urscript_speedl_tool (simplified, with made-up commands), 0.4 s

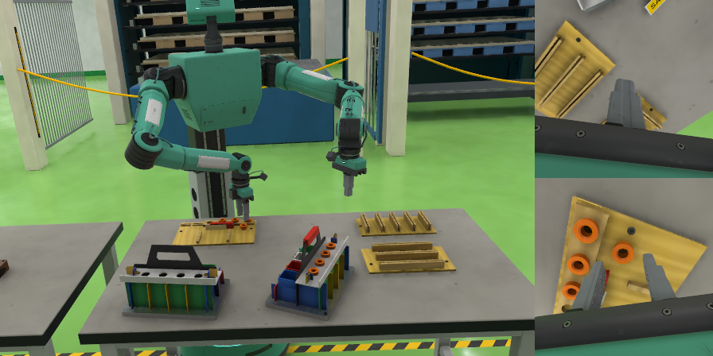R -130 748 1648, 0 100 0, 49 0 -87, 44. L 234 585 1431, -2 100 -1, -55 -1 83, 0. Base. Camera 815, -2 34 94, 100 5 0

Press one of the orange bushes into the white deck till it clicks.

right: speedl(in_tool([-0.001, -0.001, 0.044, 0.00, 0.00, 0.00]), a=5)
right: rq_move(154)
left: speedl(in_tool([0.000, 0.000, 0.000, 0.00, 0.00, 0.00]), a=5)
left: rq_move(255)
set_base([0.000, 0.000, 0.000])
